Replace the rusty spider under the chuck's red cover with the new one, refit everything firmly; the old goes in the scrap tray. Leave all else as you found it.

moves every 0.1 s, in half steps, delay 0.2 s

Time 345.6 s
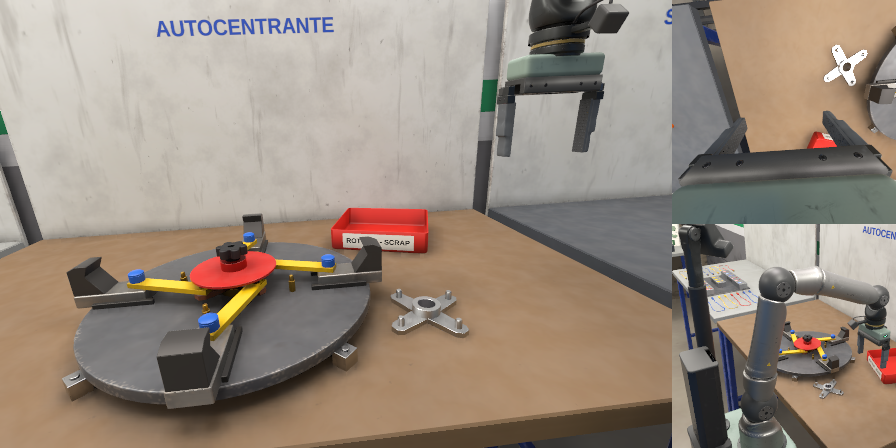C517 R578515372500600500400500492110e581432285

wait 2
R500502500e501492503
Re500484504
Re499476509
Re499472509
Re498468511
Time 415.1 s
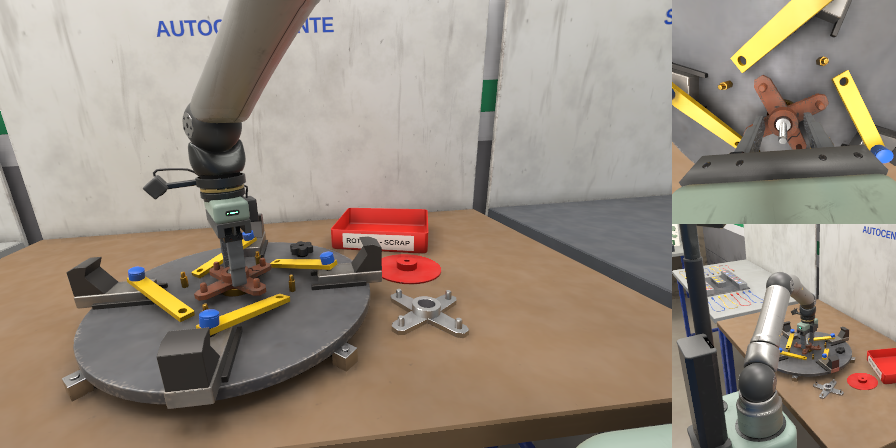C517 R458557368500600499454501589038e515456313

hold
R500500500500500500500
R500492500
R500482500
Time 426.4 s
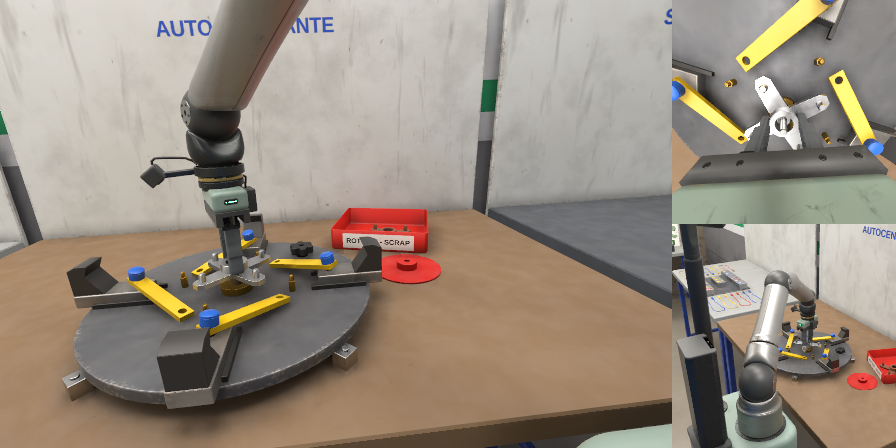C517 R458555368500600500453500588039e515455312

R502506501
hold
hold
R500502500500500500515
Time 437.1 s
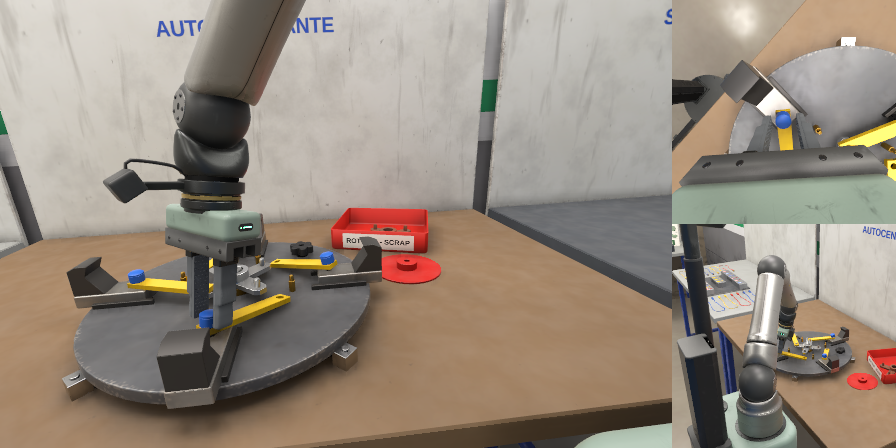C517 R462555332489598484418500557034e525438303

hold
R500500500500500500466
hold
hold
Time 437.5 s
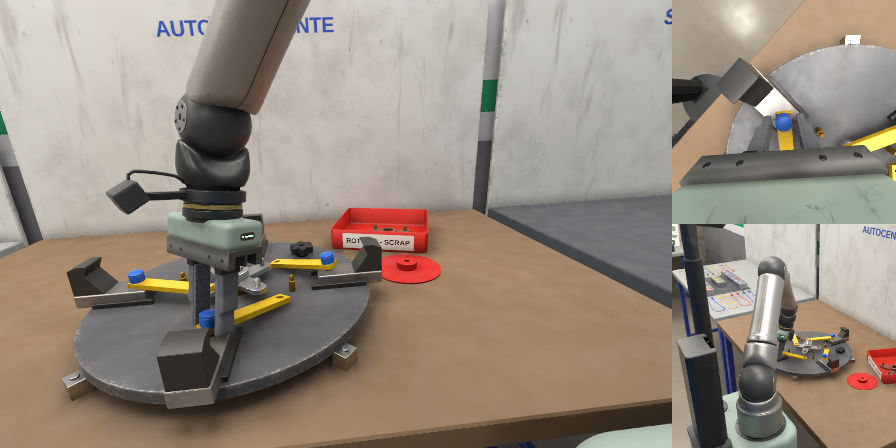C517 R462556332489598484417500556034e525439303

hold
R500498500505500496500
R500496500516500489500
R499490502522496487500
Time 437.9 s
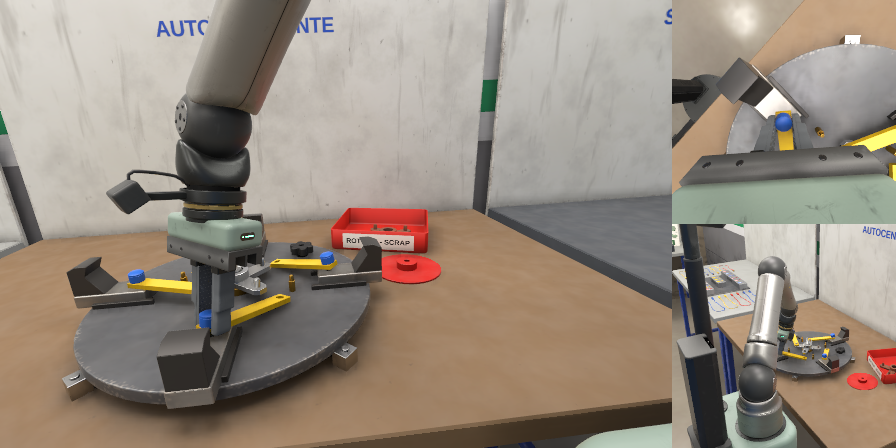C517 R462556332489598484417500556022e524439302

R499484502519488488500
R499486502514480492500
R500490500509472496500
R500494500504466498500
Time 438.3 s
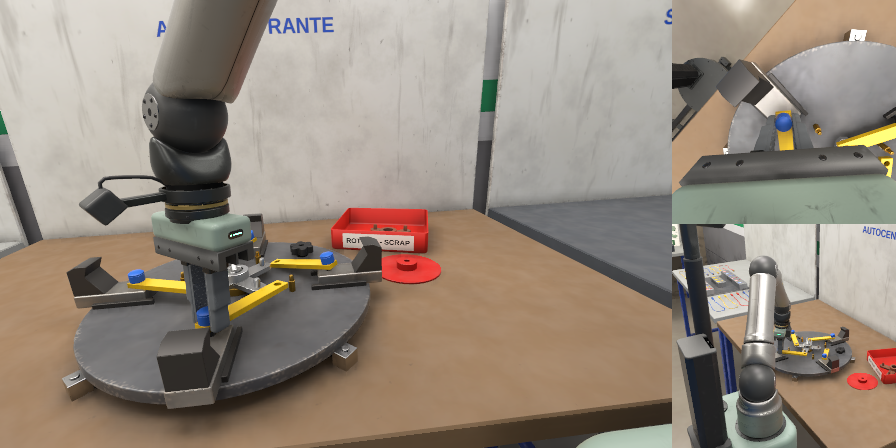C517 R462554332498600497414500551022e521438295

R500498500501464498500
R499500502501472498500
hold
R500498500500498500500
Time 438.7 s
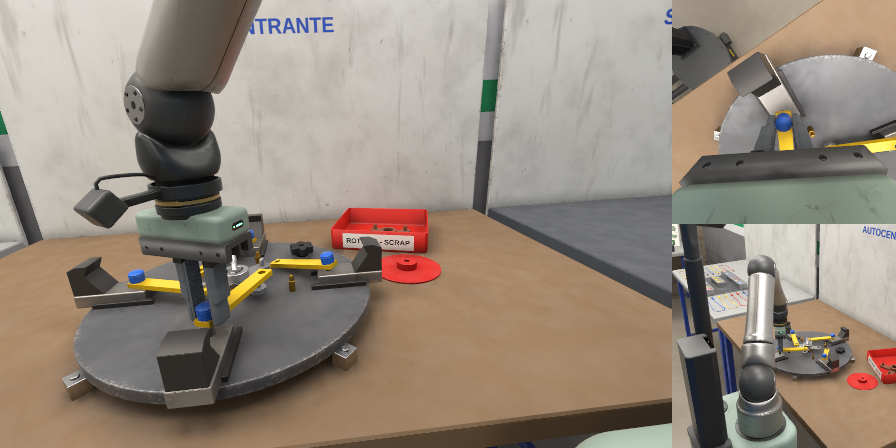C517 R462553332500600500404500528022e522437295

hold
hold
R500506500
R500512500
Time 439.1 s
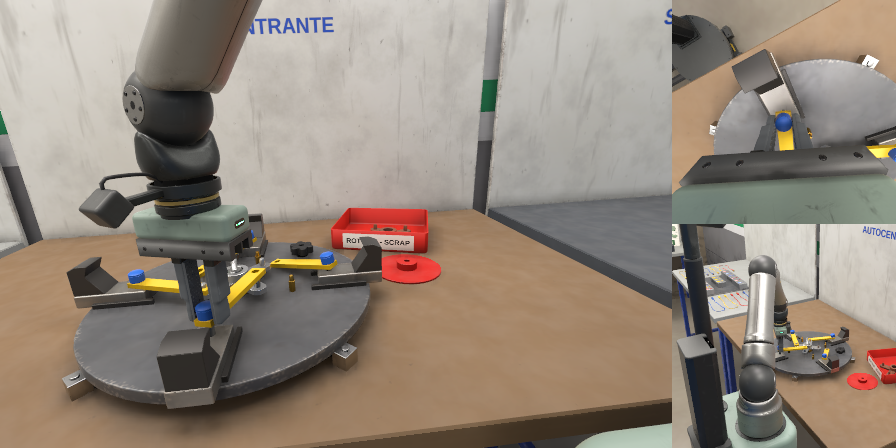C517 R462553332500600500403500525022e522437296

R500514500
R500512500
R500512500
R500510500
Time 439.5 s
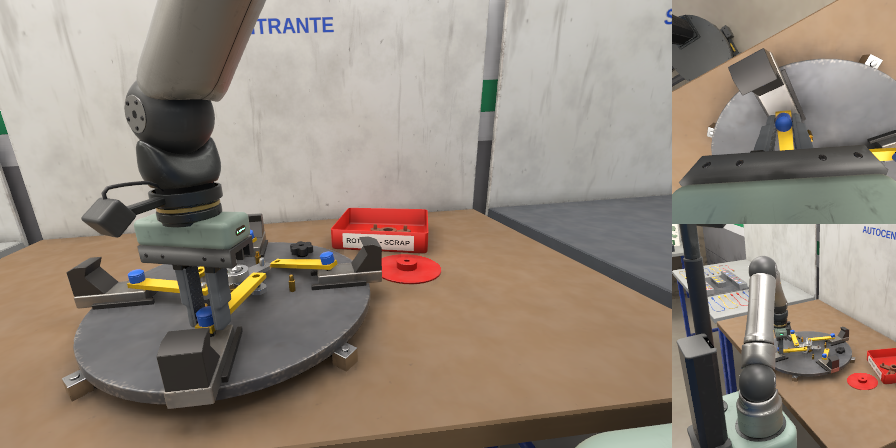C517 R462556332500600499403500525022e521439296

R500506500
hold
hold
R500502500500500500510
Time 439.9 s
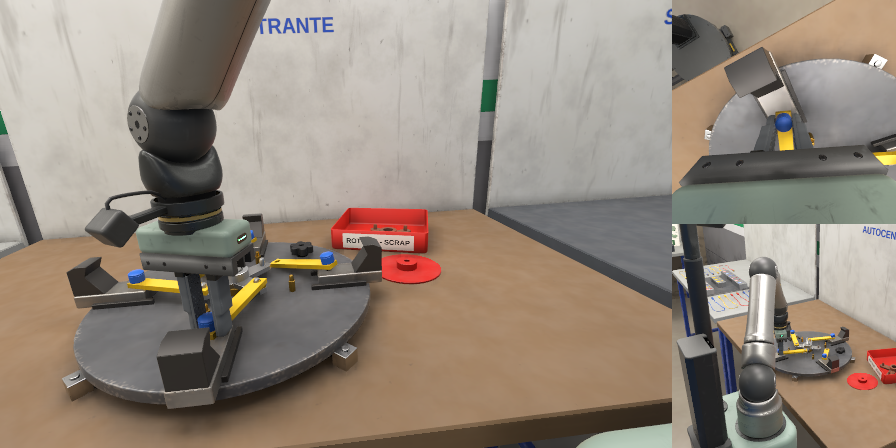C517 R462557332500600500403500525022e520439297

R500502500500500500508
hold
hold
R501482498
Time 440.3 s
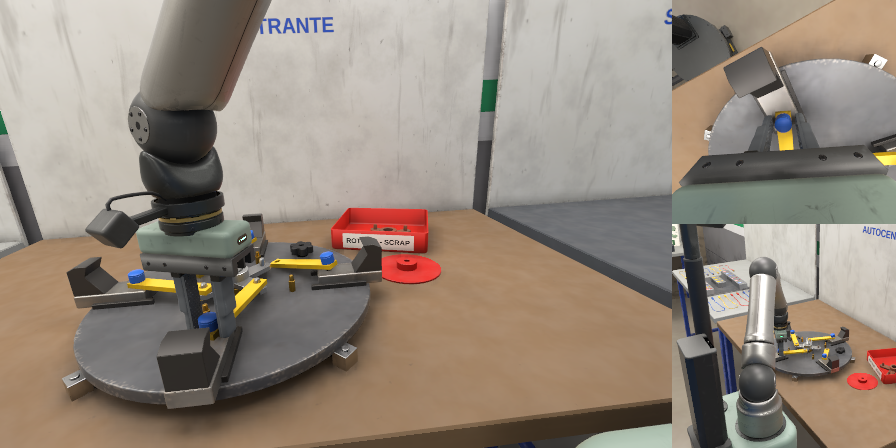C517 R462557332500600499403500525030e520439297

R499452497
R498448496
R499474497
hold
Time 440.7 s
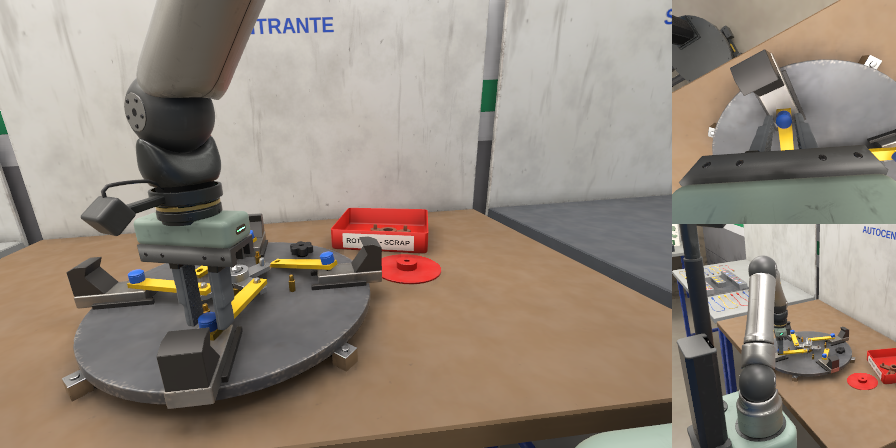C517 R462550331500600500403500525030e523436295

hold
R500500500500500500470
hold
hold
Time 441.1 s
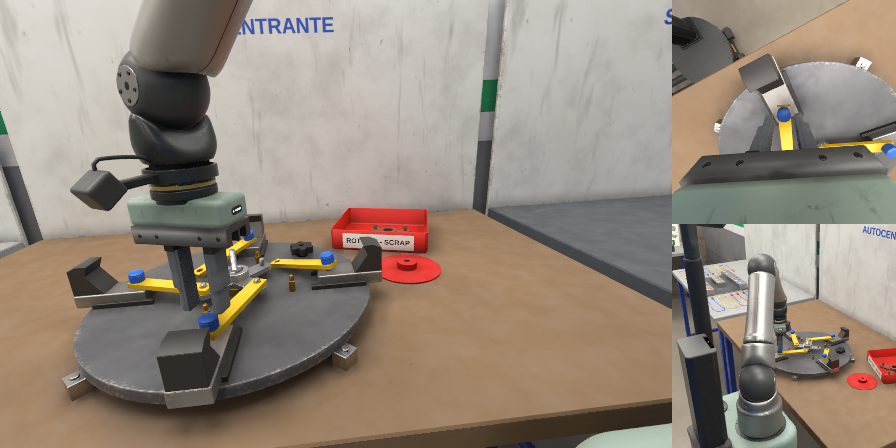C517 R462549331500600500403500525030e524436295

hold
R500504500
R500514500
R500526500
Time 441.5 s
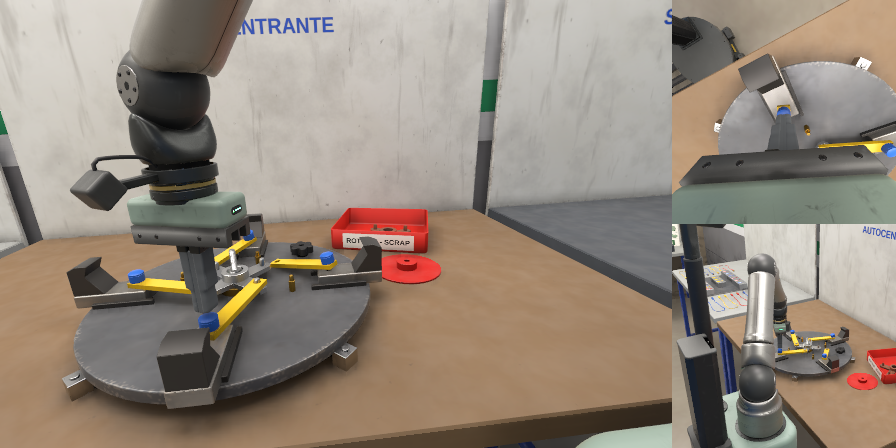C517 R462549331500600500403500525000e523436295

R500534500
R500538500
R500540500
hold
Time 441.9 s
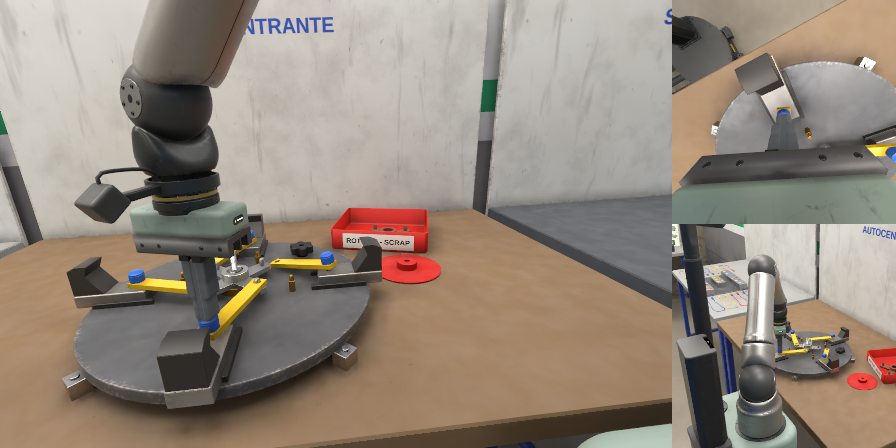C517 R462552331499600500403499525000e522437295

hold
R500506500
R504474505499496497534
R523462528497474501500
R546468556493450503500
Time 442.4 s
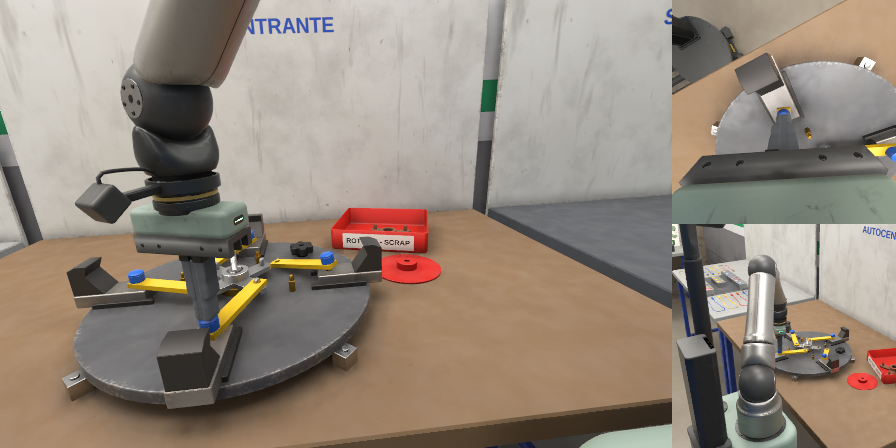C517 R462550332501600499403501524012e523436295

R559490576490438501500
R564500579489432498500
R566504580488430497500
R567506583489428495500
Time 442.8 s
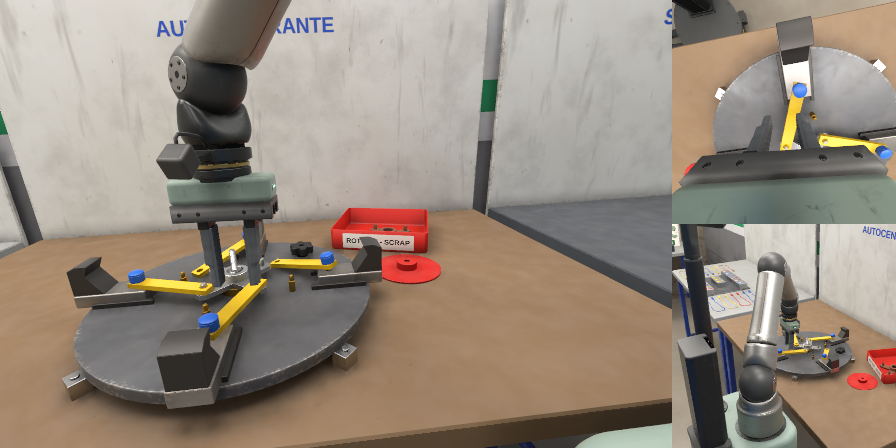C517 R472546344501600494401500487034e532435307

R570506582490428494500
R567504578490432494500
R558504570492440493500
R546504556496452495500
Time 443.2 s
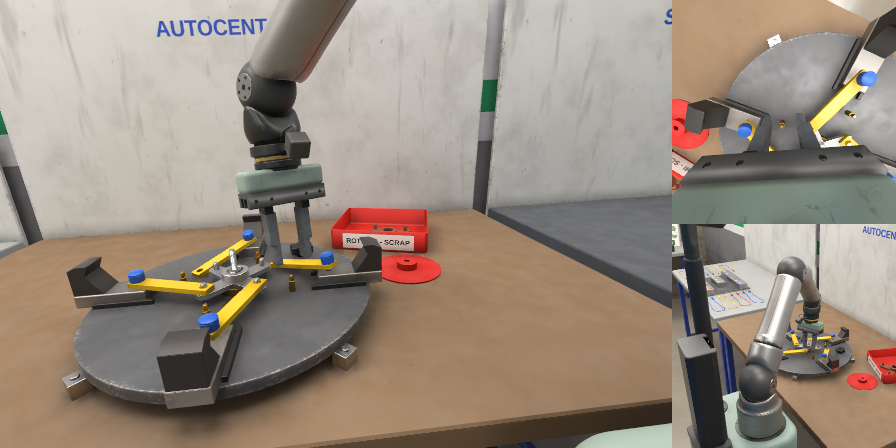C517 R489547365511599488426500432034e539440320

R525502529498474496500
hold
hold
R500500500
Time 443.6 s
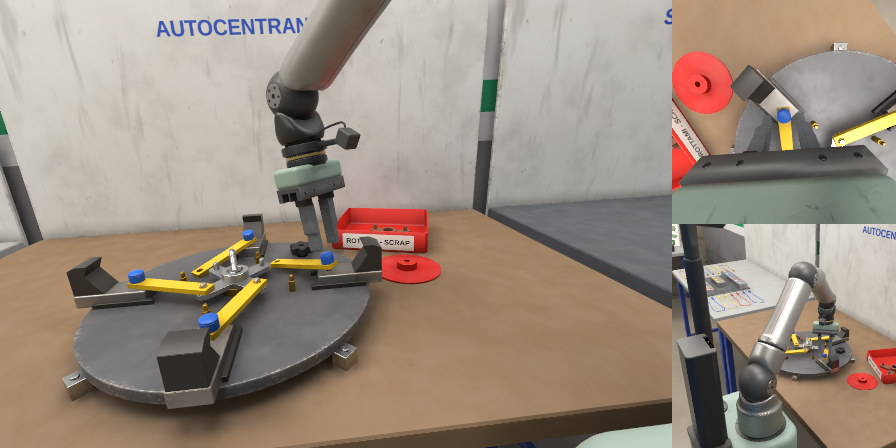C517 R496548372516598488444500417034e541442325

R500504500
R500522500
R500542500
R500540500
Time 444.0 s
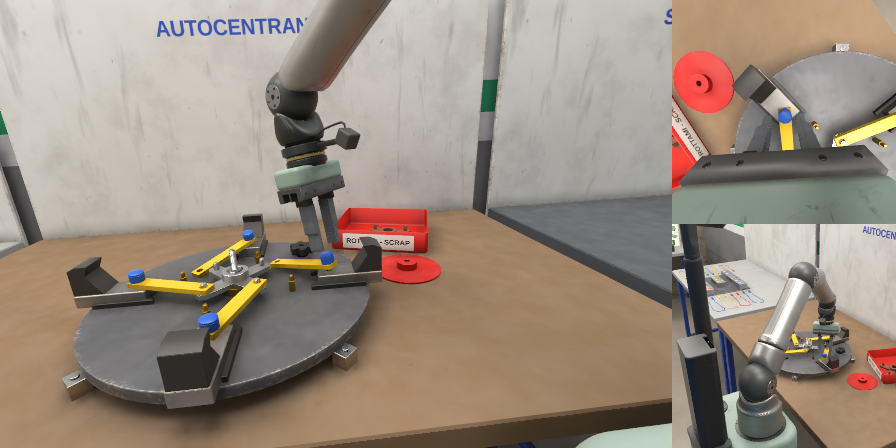C517 R495548372516598489443500418034e540443325

R500526500
R500512500
hold
hold
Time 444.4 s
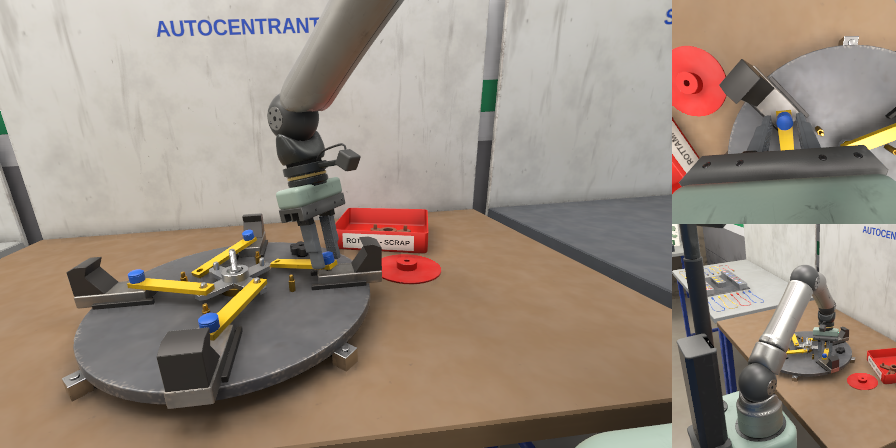C517 R496556372517598489443500418034e539446327

R500500500500500500466
hold
hold
hold
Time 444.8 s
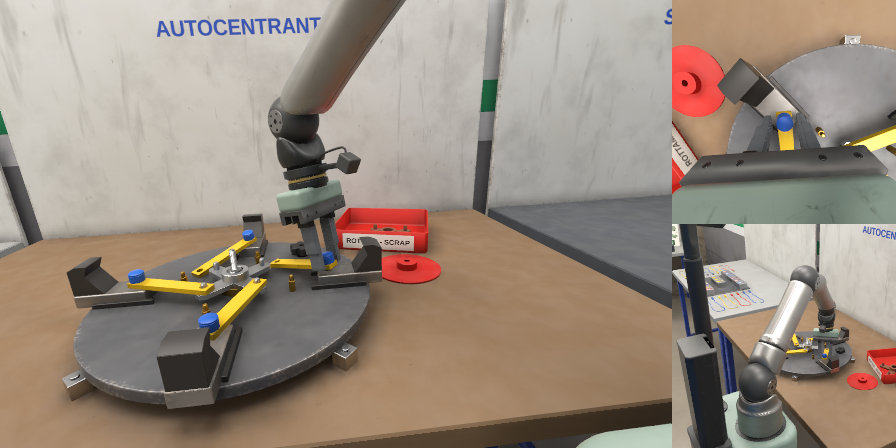C517 R495556372517598489443500418022e539446327

R500500500501500503500
R499498502507500511500
R499492502515498518500
R499486502514492520500
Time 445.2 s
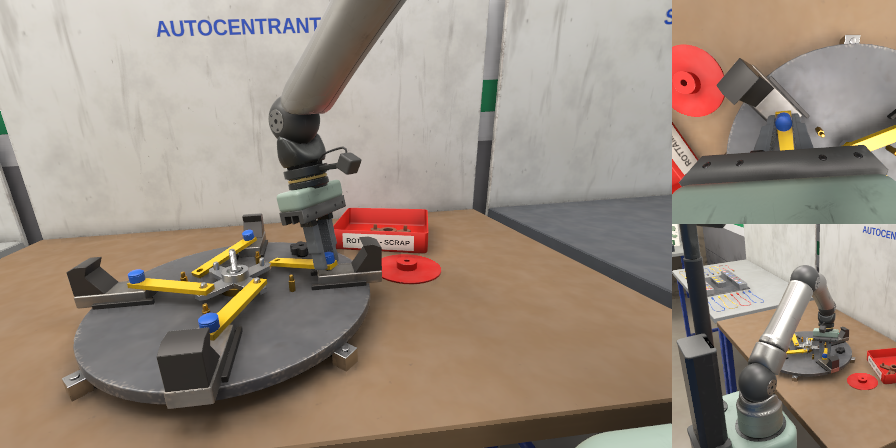C517 R495556372513599491443500418022e540445326

R500484500511484516500
R500488500507476511500
R498490499503468507500
R500496500501464503500
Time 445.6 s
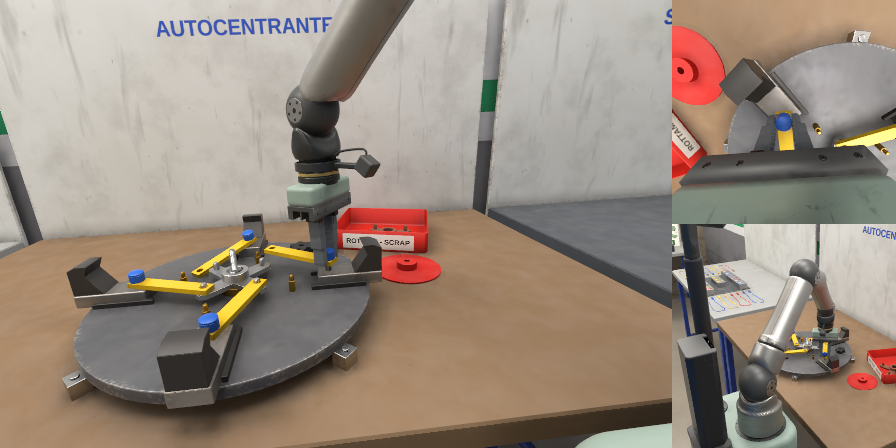C517 R495553372501600500453500412022e546438323

R500498500500466500500
R500498500500480500500
hold
hold
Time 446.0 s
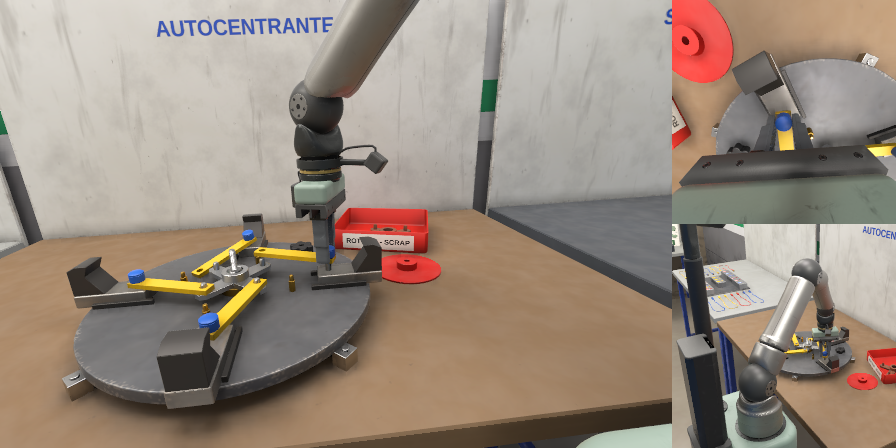C517 R495553372501600500475500403022e548438325

R500506500
R500512500
R500514500
R500514500
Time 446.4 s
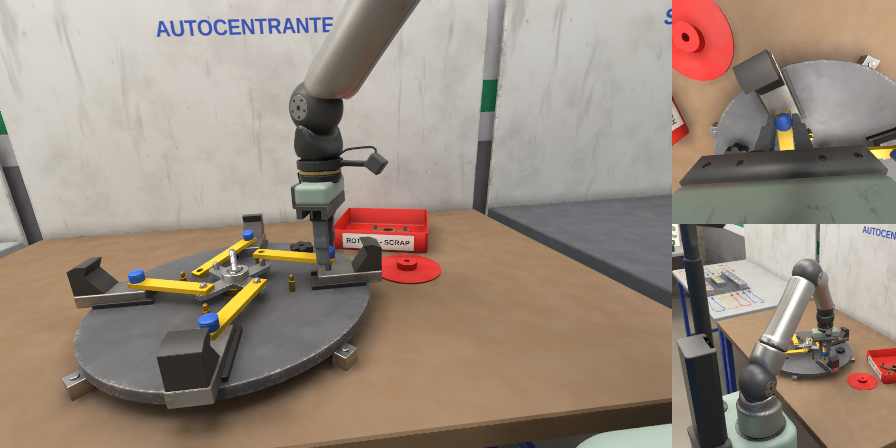C517 R495554372501600500475500403022e548439325

R500512500
R500510500
hold
hold
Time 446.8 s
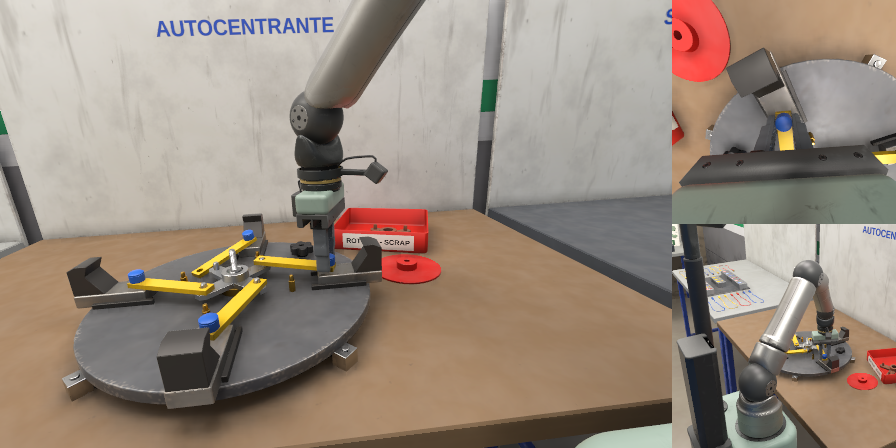C517 R495557372501600500475500403022e547440326

R500504500501500503510
R500504500501500503508
R499502502500500500500
hold
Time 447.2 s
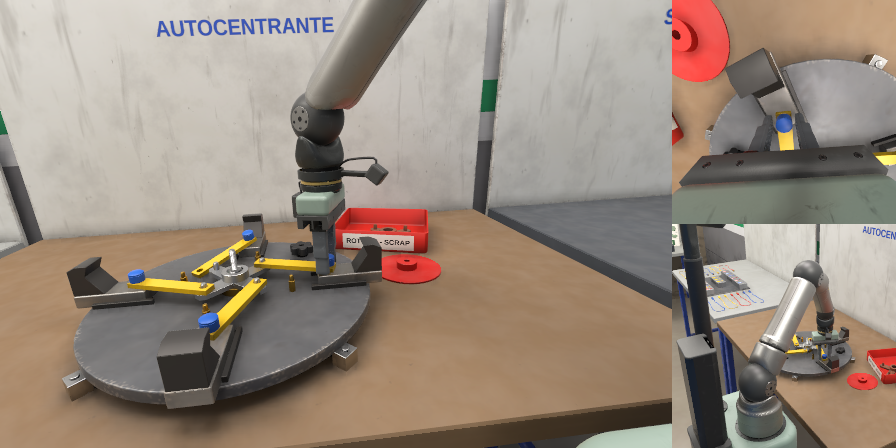C517 R495557372500600500475500403030e547440326

R500494500
R504468498
R505444499
R504458498
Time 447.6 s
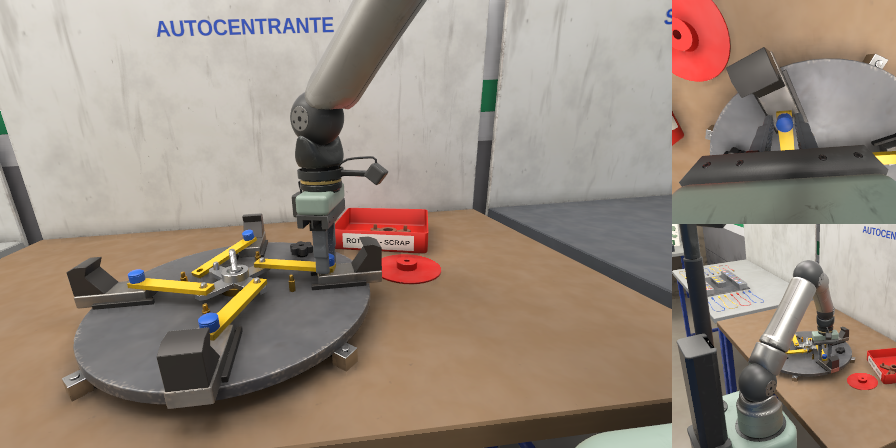C517 R495554372500600500475500403030e548439325

hold
hold
R502502501500500500470
hold
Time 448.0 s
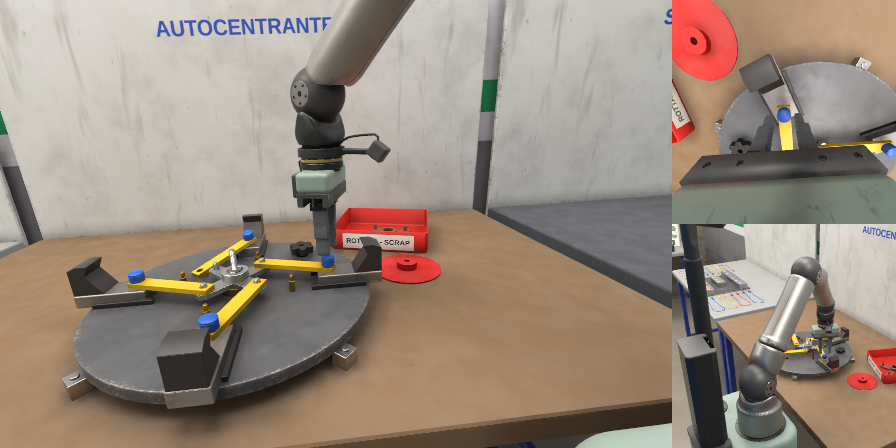C517 R496549372500600500475500403030e549436323

R499500502
hold
R500502500
R500514500
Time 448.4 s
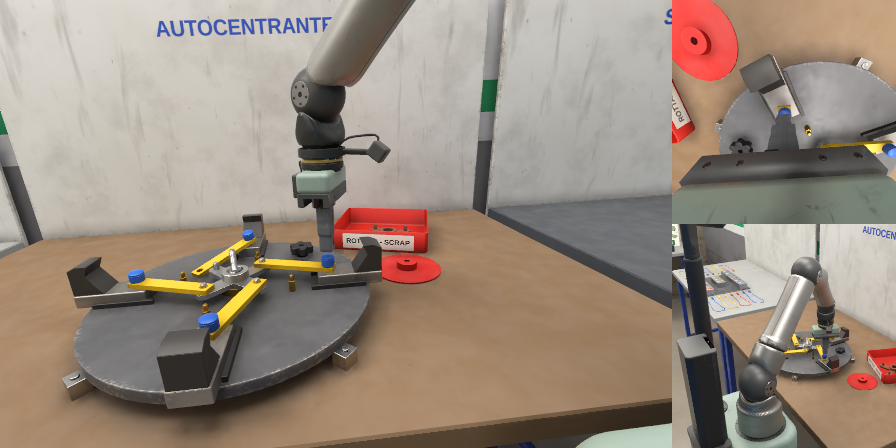C517 R496549372500600500475500403000e549436323

R500526500
R500534500
R501536498
R500540500
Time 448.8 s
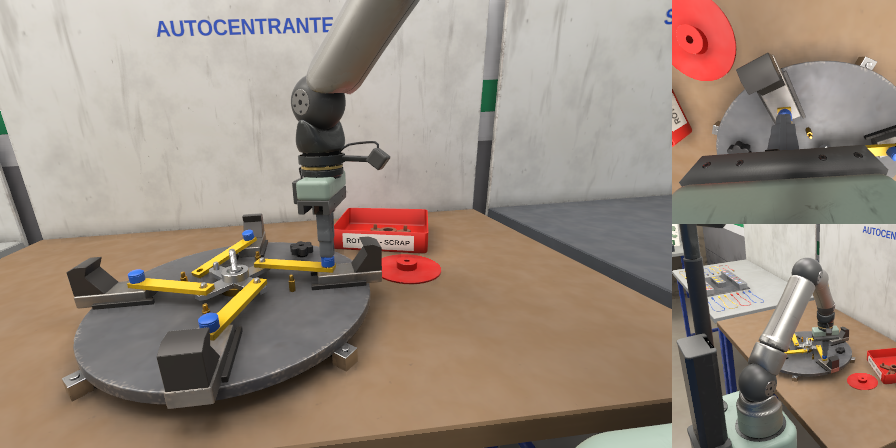C517 R496552372500600501475501403000e549437324

hold
hold
R500504500
R496474502498496499534
R472462523500474493500
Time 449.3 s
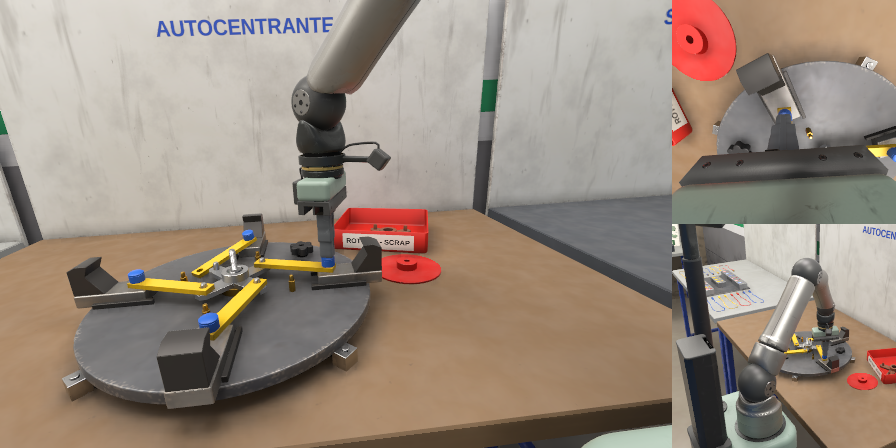C517 R496552372500600500475500403000e549437324

R445470544499450486500
R424492559500436481500
R421500564503432480500
R420502566507430481500
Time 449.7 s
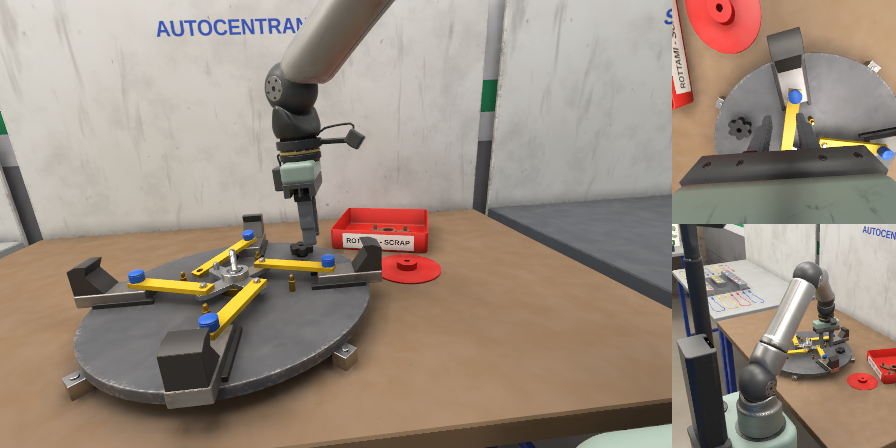C517 R485546381510600501507500400034e542446329

R418504570512430484500
R418504570517430487500
R418504570521432489500
R428502561520440491500
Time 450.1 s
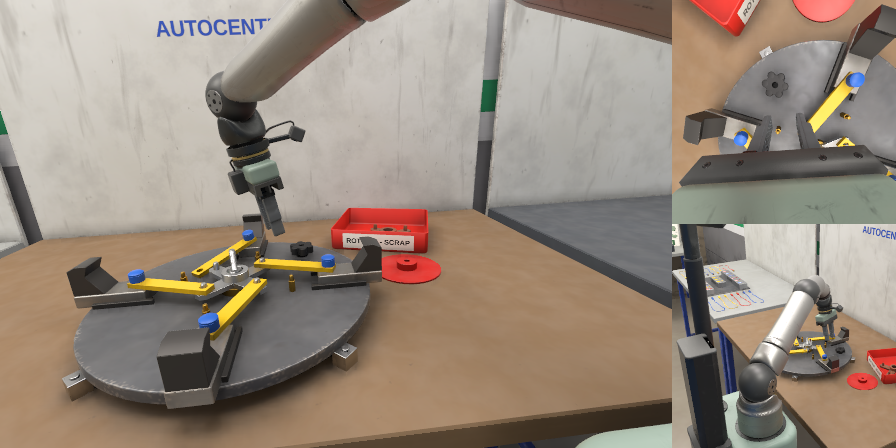C517 R465547397518596519563504422034e526466333

R442500549514452492500
R466500529508474498500
R489502510504492500500
R499498502
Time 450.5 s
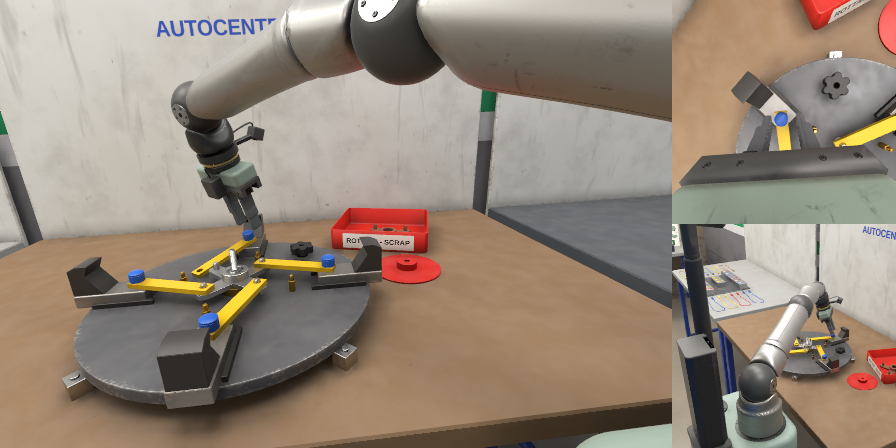C517 R455547406515594531582506443034e517481332

hold
hold
R500522500500502500500
R500544500500504500500
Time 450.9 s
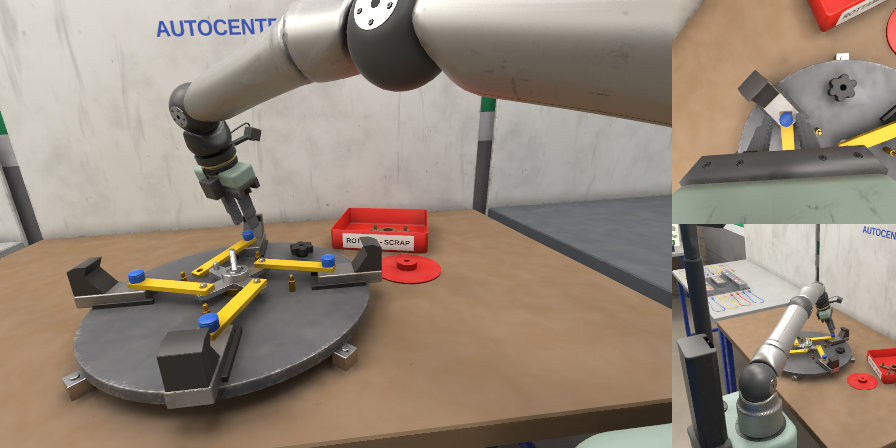C517 R455547406515593532582507444034e517481332

R500542500
R500526500
R500512500
R500506500
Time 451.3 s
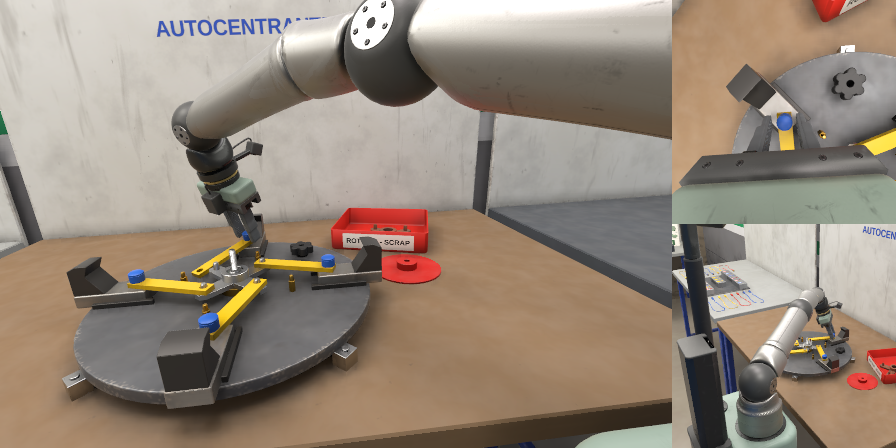C517 R455555406515593532581507442034e516485332

hold
hold
R500500500500500500466
hold
hold
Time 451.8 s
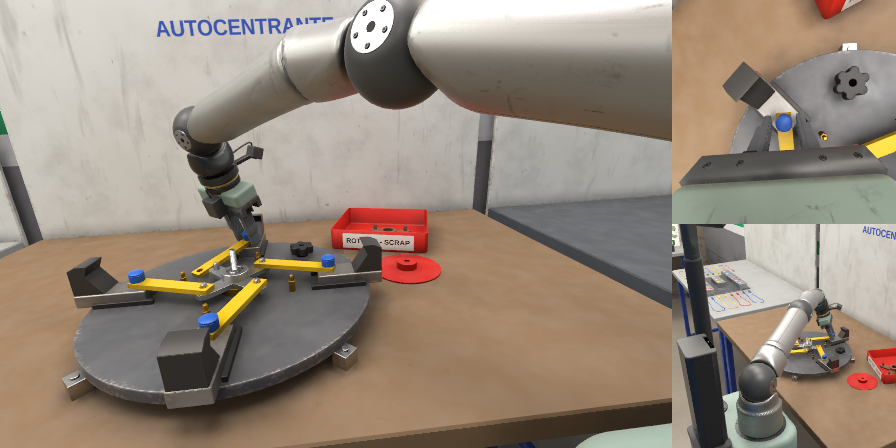C517 R455555406515593532581507442030e516485332

hold
R500498500499500502500
R500496500490500508500
R500492500480498514500
R500488500480490514500
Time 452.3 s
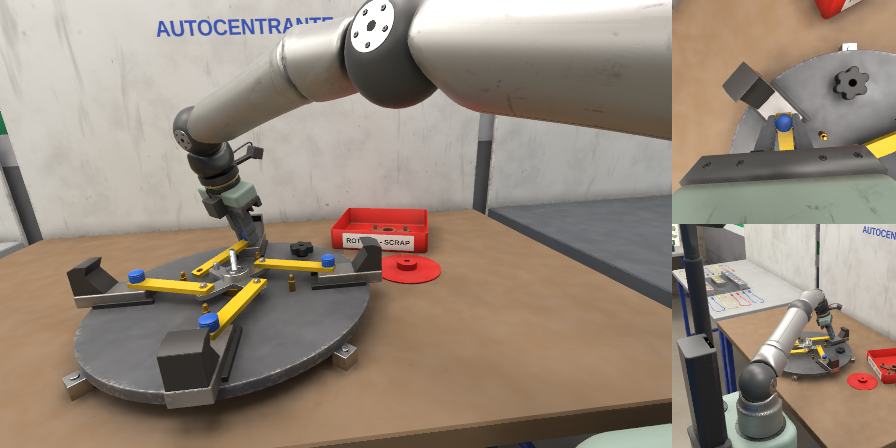C517 R455555406514594531581507442022e517485333

R500486500484484511500
R498486499489478507500
R498492499494474506500
R498496499498474503500
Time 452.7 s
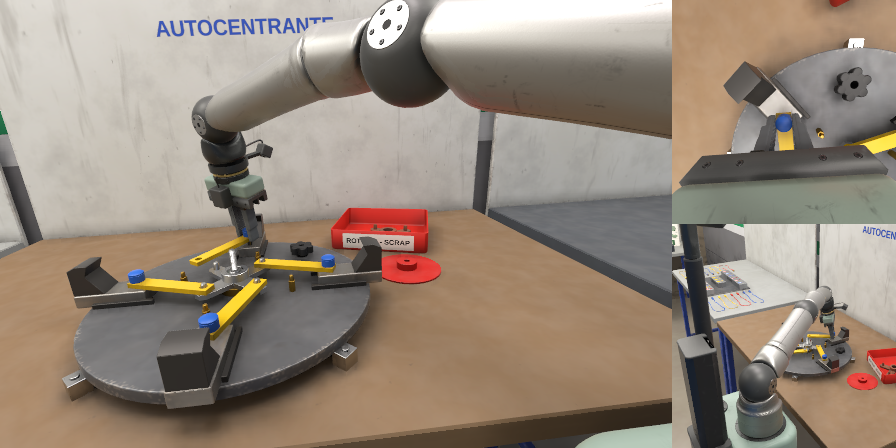C517 R455553406504598519585507449022e522484337

R500496500499476502500
R500500500498476499500
R500500500500476500500
R500500500500486500500
